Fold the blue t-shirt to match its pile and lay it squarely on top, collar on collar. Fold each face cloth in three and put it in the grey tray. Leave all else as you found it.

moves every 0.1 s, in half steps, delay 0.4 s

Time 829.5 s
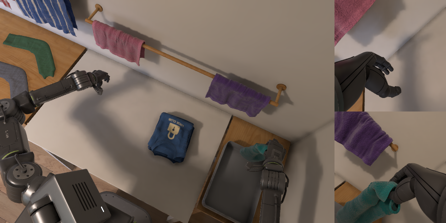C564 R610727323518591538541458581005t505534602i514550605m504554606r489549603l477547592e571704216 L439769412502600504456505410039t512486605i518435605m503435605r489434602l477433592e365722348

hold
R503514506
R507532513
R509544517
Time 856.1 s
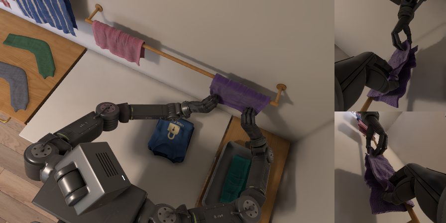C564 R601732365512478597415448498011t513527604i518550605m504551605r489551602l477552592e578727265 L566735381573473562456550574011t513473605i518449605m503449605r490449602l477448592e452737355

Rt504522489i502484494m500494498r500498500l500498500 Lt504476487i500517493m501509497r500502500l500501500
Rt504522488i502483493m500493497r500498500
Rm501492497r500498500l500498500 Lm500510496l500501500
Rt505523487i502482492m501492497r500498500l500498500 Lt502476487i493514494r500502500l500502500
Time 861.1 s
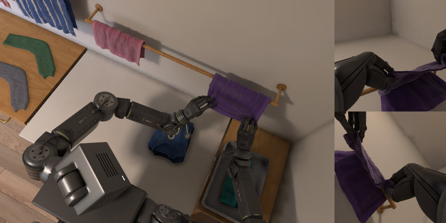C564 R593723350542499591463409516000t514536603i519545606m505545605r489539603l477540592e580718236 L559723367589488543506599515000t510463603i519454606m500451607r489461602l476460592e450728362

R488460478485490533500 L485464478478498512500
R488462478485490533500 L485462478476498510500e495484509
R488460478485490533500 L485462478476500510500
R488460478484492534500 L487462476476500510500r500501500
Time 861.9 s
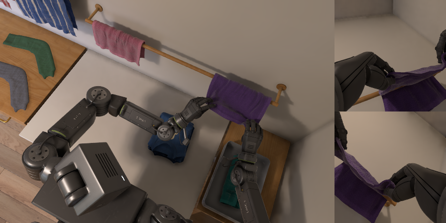C564 R589711342525532591500405533000t514536603i519545606m505545605r489539603l477540592e577701223 L555711359588514545492598484000t510464603i519454606m500451607r489461602l476460592e445724366

R491466483485492527500 L490466482476498513500e513472501
R491468483485492522500 L490466485476498513500
R491470483486490517500e487490482 L490468485476498513500
R491470486485490516500e490494485 L490470485476498513500t507472484
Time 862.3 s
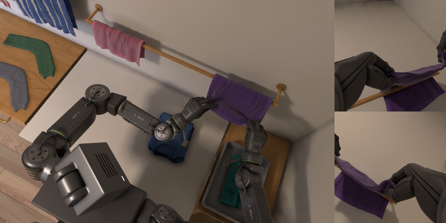C564 R588705338513544589517411542000t514536603i519545606m505545605r489539603l477540592e574693218 L553706356586526543486595471000t510464603i519455606m504451608r489462602l476460592e445722367

R493470485485492516500e491494492 L490470485476498513500
R493470485485492516500 L490470485478498515500
R491470486486492514500 L490470485478496515500
R491472489486490514500 L494472480478498515500e514442500
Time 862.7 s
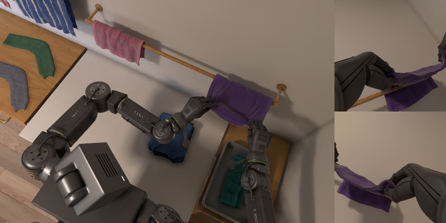C564 R587701336503552585526417550000t514536603i519545606m505545605r489539603l477540592e571689214 L552701353584537540480589459000t510464603i519455606m504451608r489462602l476460592e447717367

R493474490486492514500 L494474483479500513500e500350503
R493476490488492513500 L493474490480498512500e485328505
R494476489488492513500e489464503 L489474497479494513500e486358495
R493476487486492514500e487460505 L487472496476494513500e493408487
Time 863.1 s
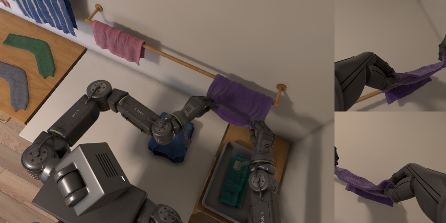C564 R585696333493560579531426559000t514536603i519545606m505545605r489539603l477540592e569686212 L551696350579551534472579445000t510464603i519455606m504451608r489462602l476460592e449713366

R493474490486492517500e487456507 L490474493476496513500e495430485
R494474492486492517500e489460509 L491474492478498515500e494436483
R494480494489494512500 L494480492483498512500e497452486
R496488496494496506500 L494486494490500507500e500476492
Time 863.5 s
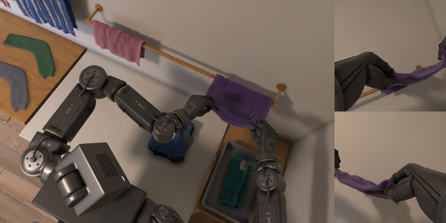C564 R585692331483565574534434567000t514536603i519545606m505545605r489539603l477540592e567681211 L550692348574561528468569435000t509465603i519456606m504450608r489462602l476460592e448690367

L496494496e500492497
R497498497 Le500500500
hold
hold
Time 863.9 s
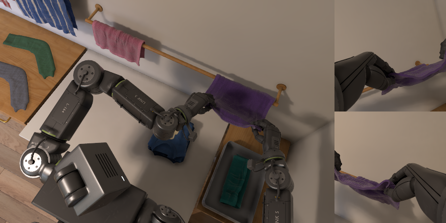C564 R584689330474569568536442573000t514536603i519545606m505545605r489539603l477540592e565673213 L549689347569569521464558427000t509465603i519456606m504450608r489462602l476460592e447678364

B498500500
B489501500
B474503501
B461505501
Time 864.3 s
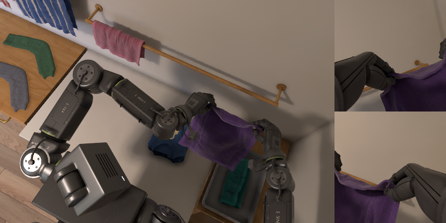C564 R584689330474569567536442573000t514536603i519545606m505545605r489539603l477540592e565673213 L549689347569570520464557427000t509465603i519456606m504450608r489462602l476460592e447677364

B458505501
B466504500
B482502500
hold
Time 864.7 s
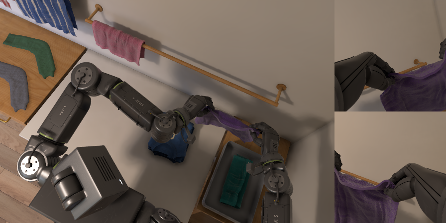C564 R581690326473569567536443574000t514536603i519545606m505545605r489539603l477540592e562673208 L546690343568570520464557426000t509465603i519456606m504450608r489462602l476460592e444677360

hold
hold
hold
hold
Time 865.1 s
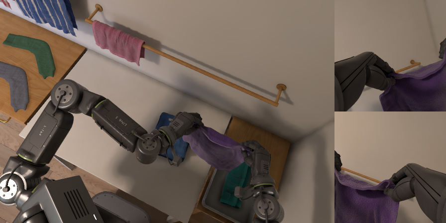C564 R572687311474569568536441573000t514536603i519545606m505545605r489539603l477540592e555673197 L537688328569569521464558427000t509465603i519456606m504450608r489462602l476460592e437678348

hold
hold
hold
hold
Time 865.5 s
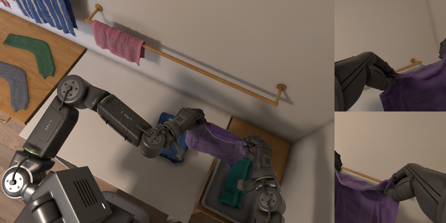C564 R574689315473569567536443573000t514536603i519545606m505545605r489539603l477540592e555673197 L539689332569570521464557427000t509465603i519456606m504450608r489462602l476460592e437678348

hold
hold
hold
hold
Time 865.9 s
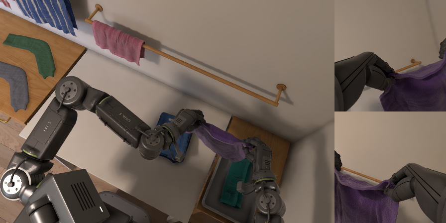C564 R574689315473569567536442573000t514536603i519545606m505545605r489539603l477540592e555673197 L539689332569570521464557427000t509465603i519456606m504450608r489462602l476460592e437678348

hold
hold
hold
hold
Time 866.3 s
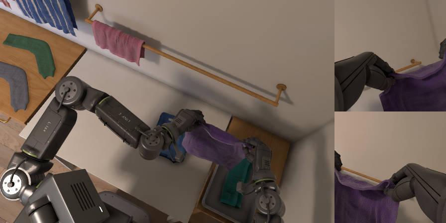C564 R573689314474569567536442573000t514536603i519545606m505545605r489539603l477540592e555673197 L538689331569570521464558427000t509465603i519456606m504450608r489462602l476460592e437677348

hold
hold
hold
hold
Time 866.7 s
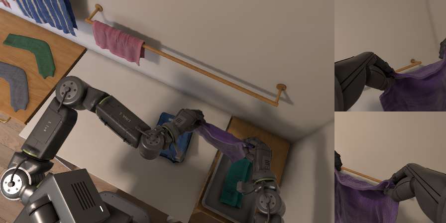C564 R573689314473569567536442573000t514536603i519545606m505545605r489539603l477540592e555673197 L539689332569570521464557427000t509465603i519456606m504450608r489462602l476460592e437677348

hold
hold
hold
hold
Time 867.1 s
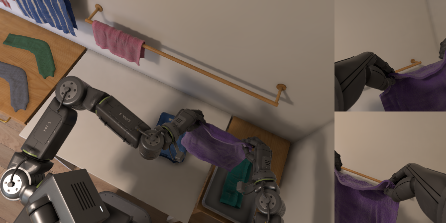C564 R573689314473569567536442573000t514536603i519545606m505545605r489539603l477540592e555673197 L539689331569570521464558427000t509465603i519456606m504450608r489462602l476460592e437677348

hold
hold
hold
hold
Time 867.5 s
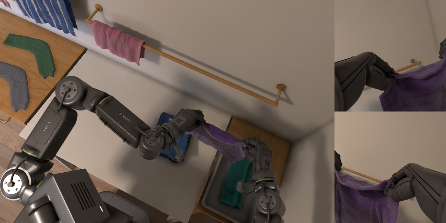C564 R573689314473569567536442573000t514536603i519545606m505545605r489539603l477540592e555673197 L539689331569570521464558427000t509465603i519456606m504450608r489462602l476460592e437677348

hold
hold
hold
hold
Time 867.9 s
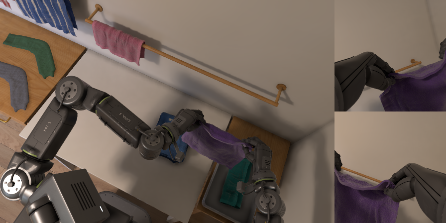C564 R573689314473569567536442573000t514536603i519545606m505545605r489539603l477540592e555673197 L539689331569570521464558427000t509465603i519456606m504450608r489462602l476460592e437677348

hold
hold
hold
hold
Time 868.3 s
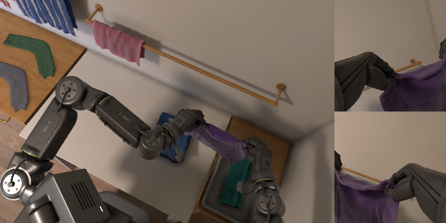C564 R573689314473569567536442573000t514536603i519545606m505545605r489539603l477540592e555673197 L539689331569570521464558427000t509465603i519456606m504450608r489462602l476460592e437677348

hold
hold
hold
hold
